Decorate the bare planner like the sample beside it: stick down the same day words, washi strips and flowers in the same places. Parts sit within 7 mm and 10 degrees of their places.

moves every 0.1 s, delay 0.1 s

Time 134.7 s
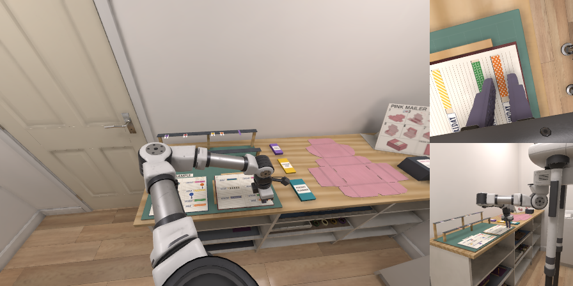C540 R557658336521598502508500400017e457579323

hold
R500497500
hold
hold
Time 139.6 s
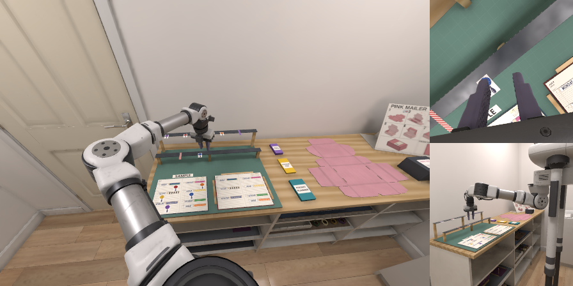C540 R484628396506599513594498467029e439564308

R452486539503480501500
R456492536503480501500
R465498528503482501500
R475501520502485501500
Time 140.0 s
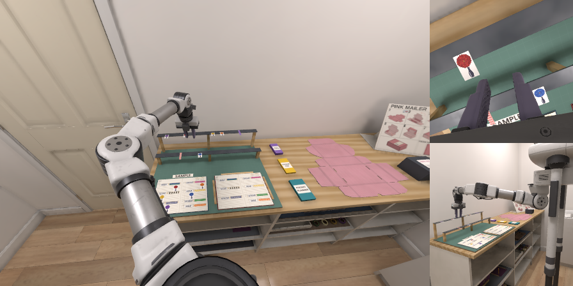C540 R462621413501598519600499499029e446565314

R487502511502491501500
hold
hold
hold
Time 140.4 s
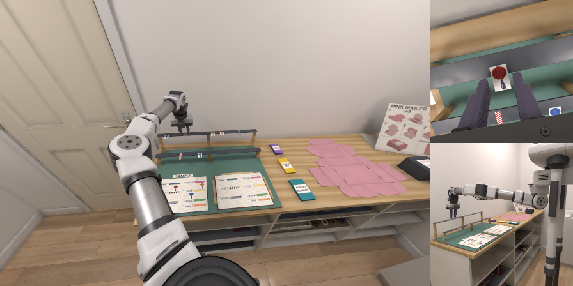C540 R457622417498598521600500510029e447566315

hold
hold
R501500501
hold
hold
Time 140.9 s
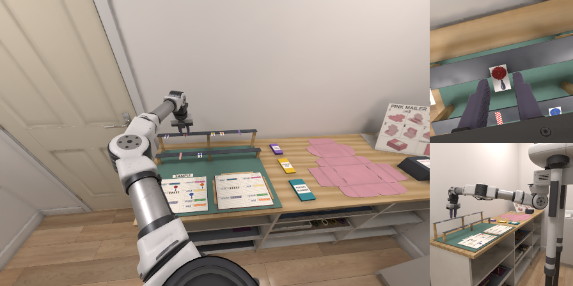C540 R457622417498598521600500510029e447566315

hold
R499505499
R499510499500500500497
R499510499
R500506500
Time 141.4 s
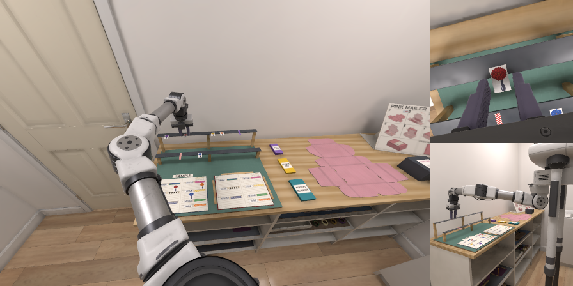C540 R457624417498598521600500510029e447567315

hold
R500501500499500500497
hold
R500500500500500500497
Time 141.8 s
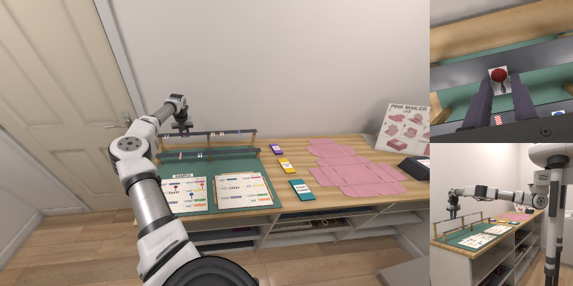C540 R457625417498598521600500510023e447567315

hold
R500499499
R500494499
R502490497
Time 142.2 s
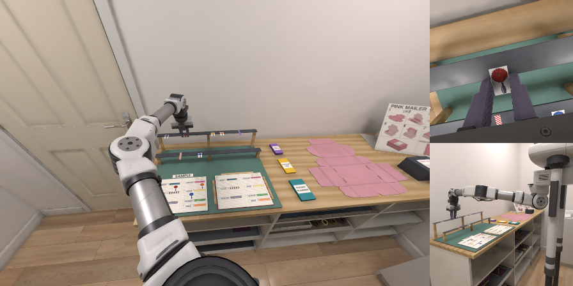C540 R457625417498598521600500510022e447567315

R513495488
R525506478
R537514468
R545519461
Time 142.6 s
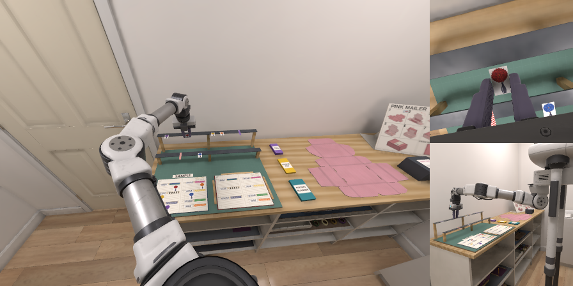C540 R462624412498598521600500510022e443564312

R549520457
R549520457
R549521457e495497494
R549521457e499500499
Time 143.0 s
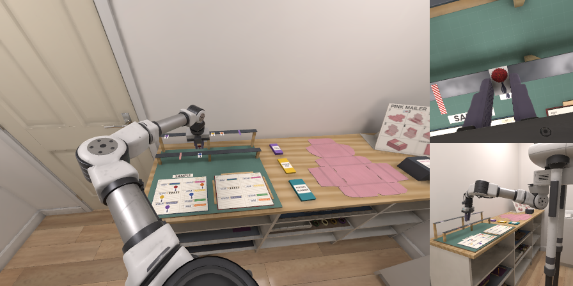C540 R484633394498598521600500510022e437561305

R549521457499500500500
R550520457
R550521458
R548521458
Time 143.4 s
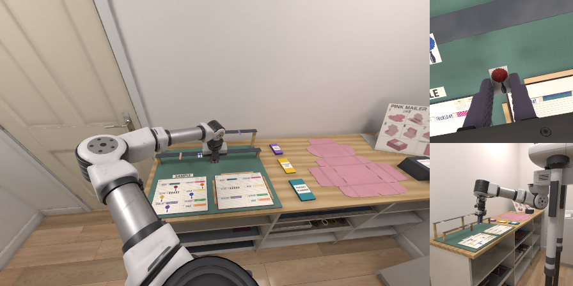C540 R502641378498598521600500510022e439560306

R545520460
R541519465
R530519475
R517519485
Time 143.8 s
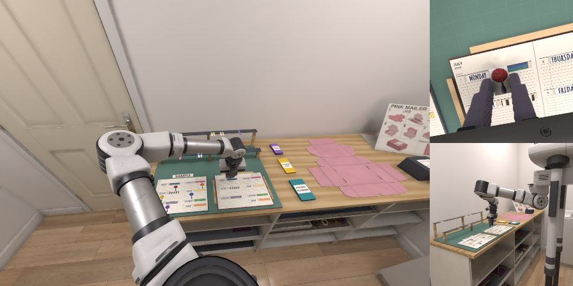C540 R521649362498598521600500510022e445562312

R507512494
hold
hold
hold
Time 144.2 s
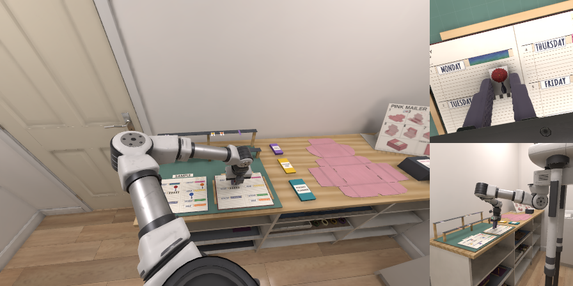C540 R526655358498598521600500509022e448564315

hold
hold
R499500500
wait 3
R500504500
R499508500
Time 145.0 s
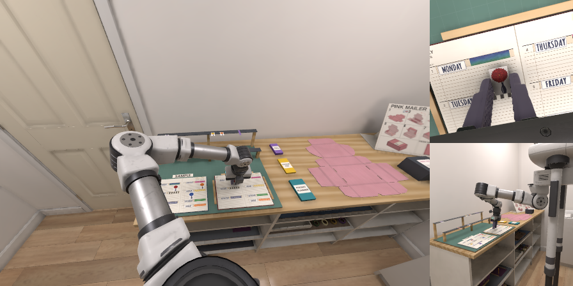C540 R526655358498598521600500509022e448565315

R499508500
R500504500500500500507
hold
R500501500
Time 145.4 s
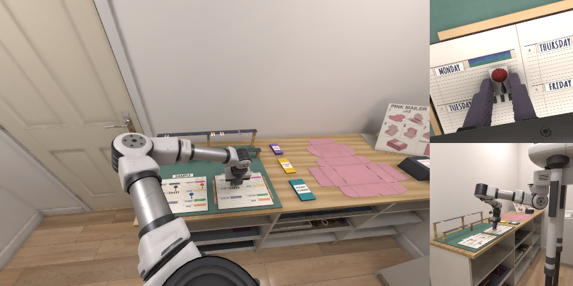C540 R526657358498598521600500509022e448566315

hold
hold
hold
R500499500
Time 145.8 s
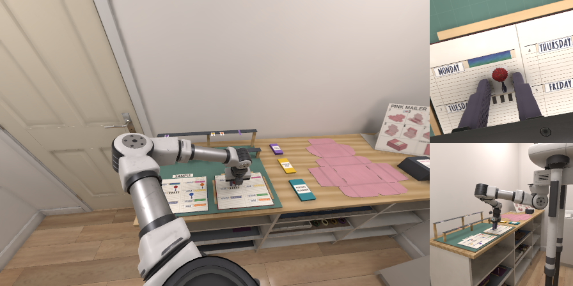C540 R526657358498598521600500509029e448566315

R500495500
R500492500
R500494500
hold
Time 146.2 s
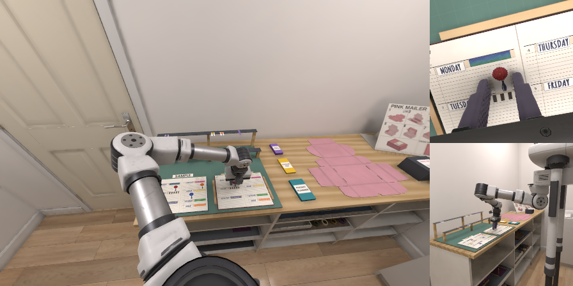C540 R526656358498598521600500509029e448565315

hold
R509500507494500498500
R516501512489500496500
R514503510491501496500
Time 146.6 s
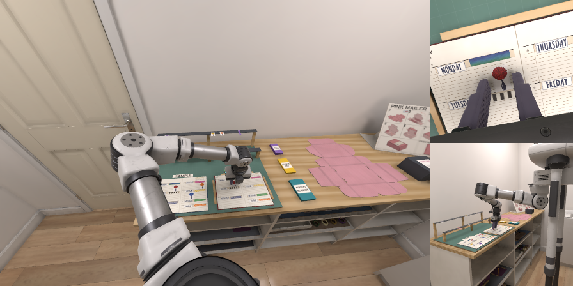C539 R528655360500599515600499510029e450567317

R505506504
R501507500
R500508500
R500506500
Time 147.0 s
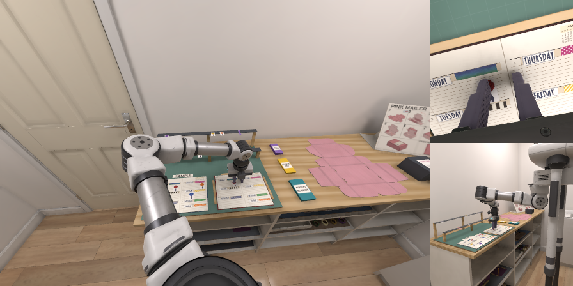C540 R530658361503599510600497509029e451570319

hold
hold
R500497500
R498489502
R493482512501499500500
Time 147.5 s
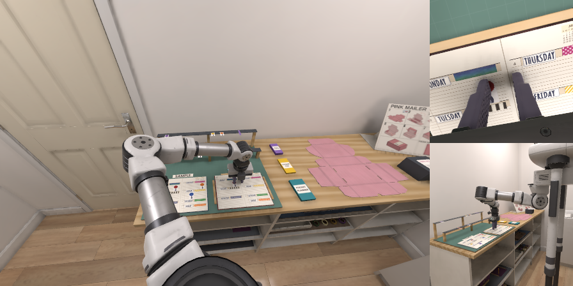C540 R530657361502599510600497509029e451569319

R487479523502499500500
R481475536502500501500
R477470544502500501500
R475467547502500501500
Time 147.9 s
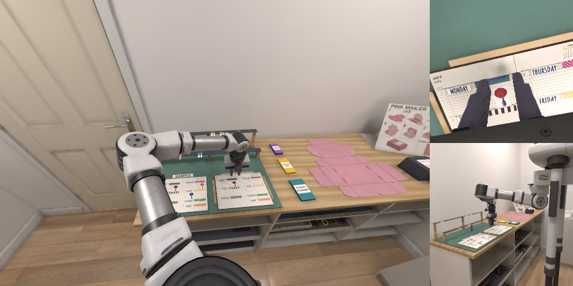C540 R525649370502599512600497509029e450566317

R474468547503500501500
R474468548503500501500
R474469548503500501500
R475470549
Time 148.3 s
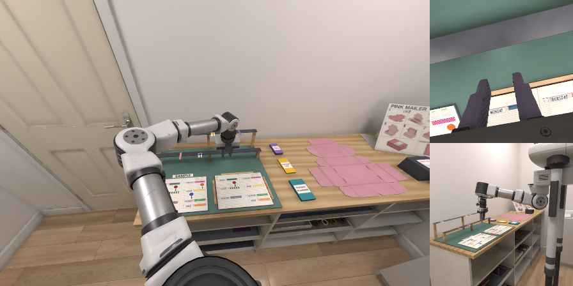C540 R514635390500599515600498509029e451562317

R475473549502500501500
R475478548503500501500
R476485544503500501500
R480493536503500501500
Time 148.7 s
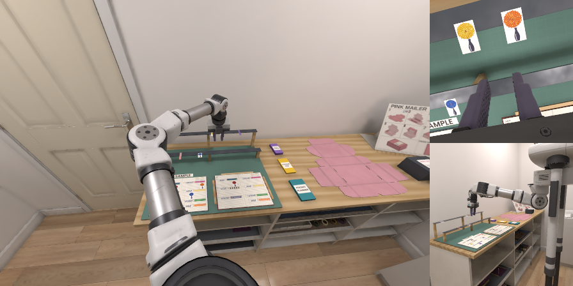C540 R504623410499598518600499509029e458562321

R486499526
R493501514
R498501505
hold
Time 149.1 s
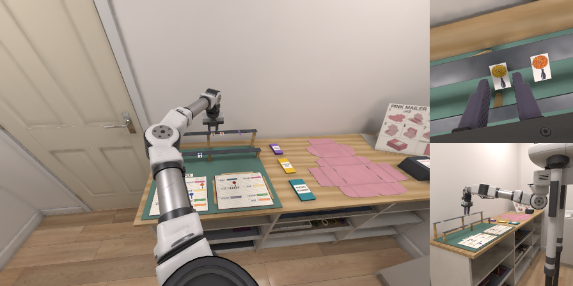C540 R498621421499598520600500509029e465565325

hold
hold
hold
R500506500
R500511499500500500497
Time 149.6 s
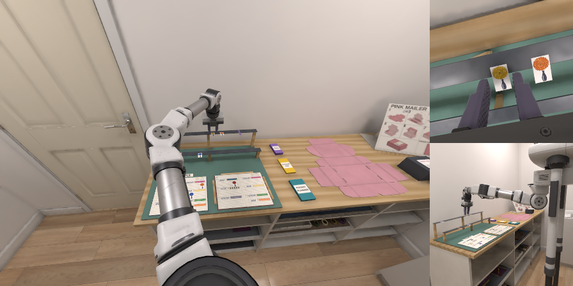C540 R497622421498598520600500509029e465565325

R500511499500500500496
R500505500
R500502500
hold
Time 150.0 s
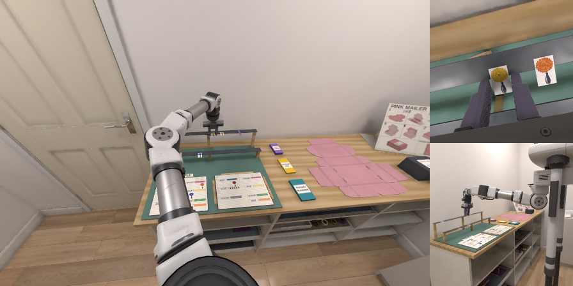C540 R497625421498598520600500509025e464566325

R500500500500500500497
R500500500
R500500500500500500497
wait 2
R500499500500500500496
R500494499500500500509
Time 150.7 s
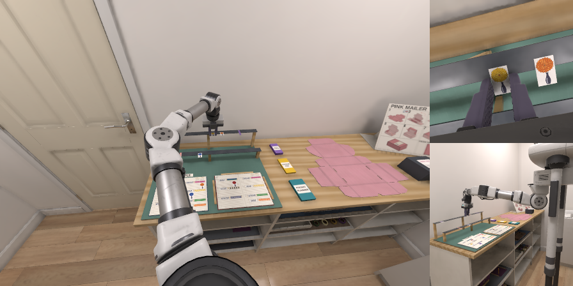C540 R497625421498598520600500509021e464566325

R501489496
R503496485
R505507473
R507517459500500500500
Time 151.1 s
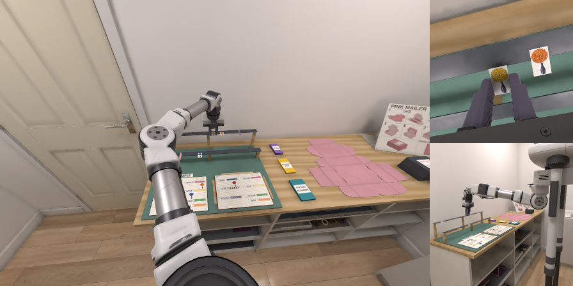C540 R498624417498598521600500509022e462564323

R509521450
R510522445
R511522445
R511522445
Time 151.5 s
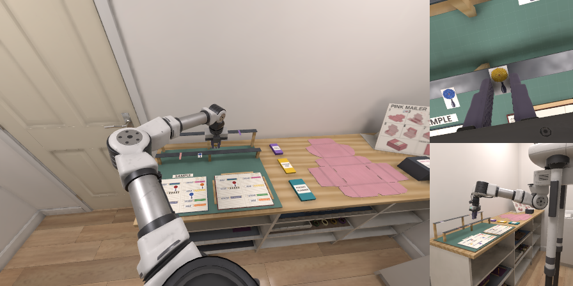C540 R502632396498598521600500509022e449562315

R511521445
R511520444
R511520444
R511519444
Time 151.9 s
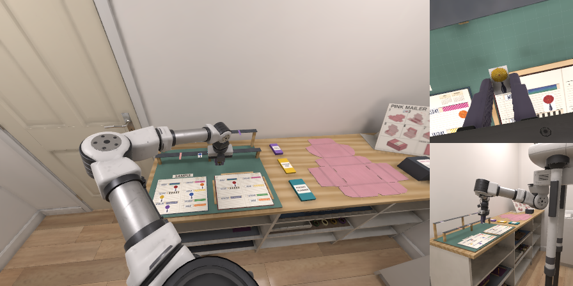C540 R507641373498598521600500509022e440559307

R511519445
R509519448500500501500
R508518454
R506518468
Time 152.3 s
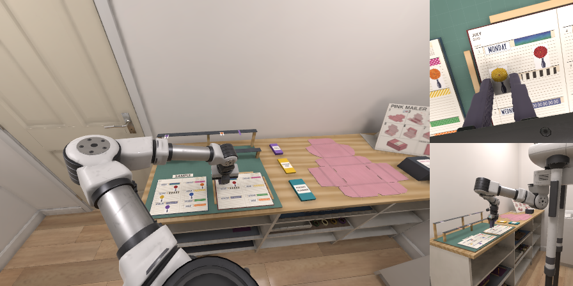C540 R511649351498598521600500509022e436558303

R504517482
R502511493
hold
hold
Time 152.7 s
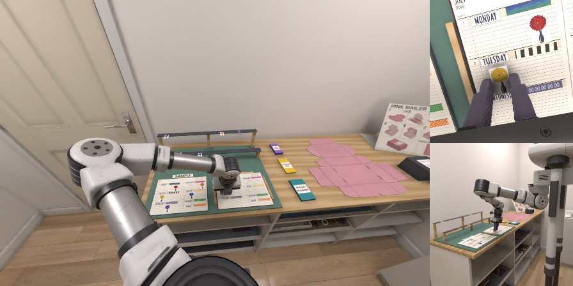C540 R512655344498598521600500509022e435561303

hold
R501505500
R501509500
R500508500
R500504500500500500510
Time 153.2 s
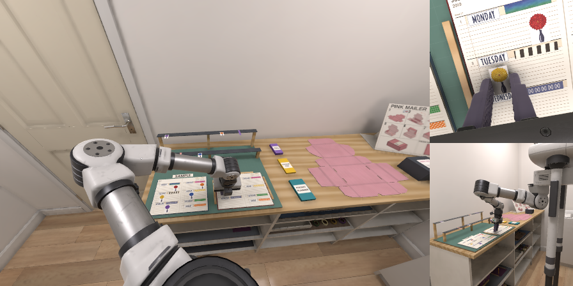C540 R513656344498598521600500509022e436562304

R500501500500500500507
hold
hold
hold
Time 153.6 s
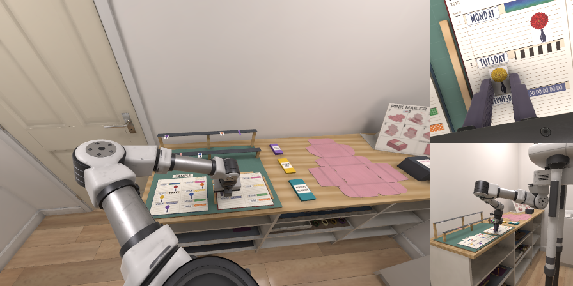C540 R513657344498598521600500509022e436563304

hold
hold
R500496500
R500492500
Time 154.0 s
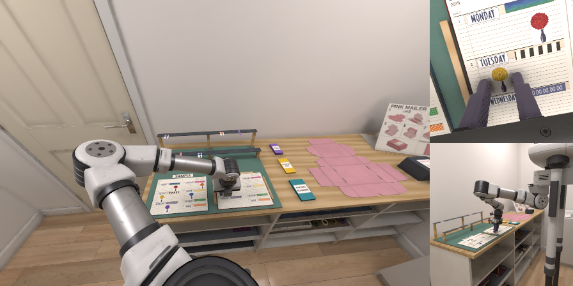C540 R513657344498598521600500509029e436563304

hold
hold
R500500500
hold
R501500501499500499500
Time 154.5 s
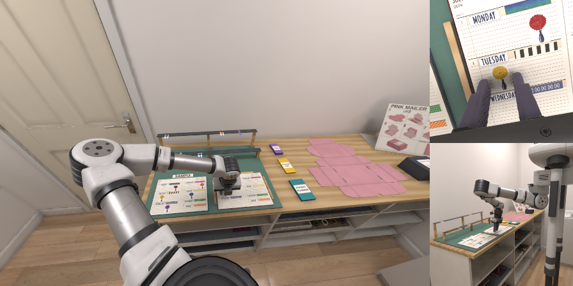C540 R513655344498598521600500509029e436561303

R508500507494500497500
R515501513489500496500
R513503511491500497500
R506506504
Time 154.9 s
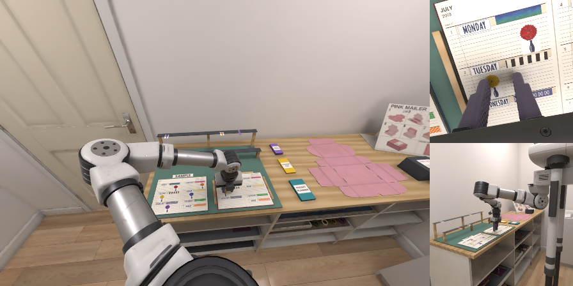C540 R517656348502599510600497509029e438564307

R501508500
R500508500
R500506500
hold
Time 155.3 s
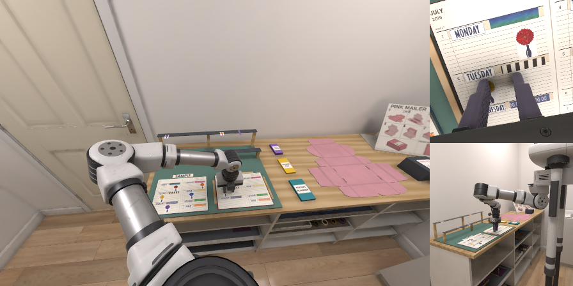C539 R517658348502599510600497509029e439566308

hold
R500498500500500499500
R498490502
R489486509501500499500
R477486518502500500500
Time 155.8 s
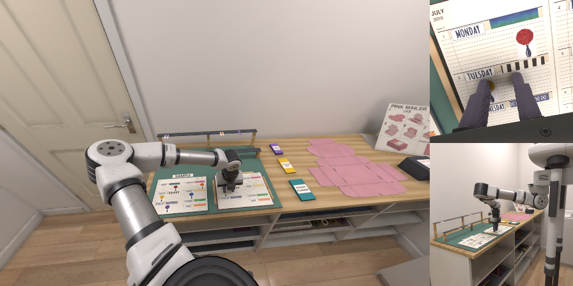C540 R517656348502600510600497509029e438565307

R465485527
R458482534501500501500
R454481536502500501500
R453481536
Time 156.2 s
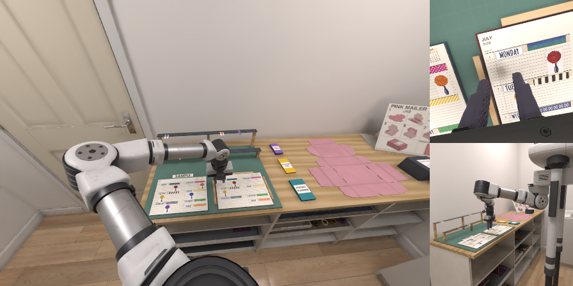C540 R504649358502599512600497509029e433562301

R453481536502500500500
R453482537502500501500
R454481537502500501500
R454480537
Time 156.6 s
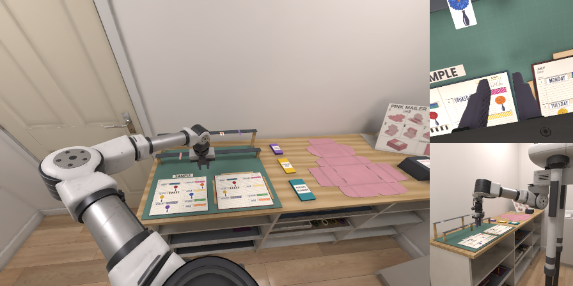C540 R484642373501599514600498509029e429561296

R454480536502500501500
R454479536
R455478536502500501500
R455478536502500501500
